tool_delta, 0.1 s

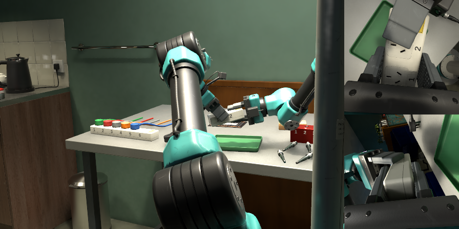R 201 325 1491, -96 21 16, 21 98 2, 35. L 160 321 1476, 66 74 7, 11 0 -99, 55. Camera 448, -1 21 98, 100 4 0

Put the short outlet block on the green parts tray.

R498500501501498500465 L500499500501500501490
